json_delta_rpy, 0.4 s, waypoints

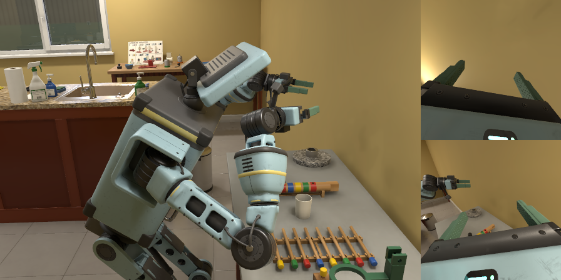R 455 -41 424, 51 85 -7, 85 -50 19, 110. L 517 347 408, 96 -26 -9, 26 96 0, 110. Base. Camera 381 -1140 732, -16 92 -34, 99 16 -3

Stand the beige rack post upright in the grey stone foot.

{"right": {"position": {"x": -2.0, "y": 1.9, "z": 0.9}, "rotation": {"roll": -0.1, "pitch": -0.1, "yaw": 0.0}}, "left": {"position": {"x": -2.0, "y": 1.8, "z": 0.4}, "rotation": {"roll": -0.1, "pitch": -0.1, "yaw": 0.0}}, "base": {"forward": -41.9, "left": 51.4, "turn_left": -5.0}}
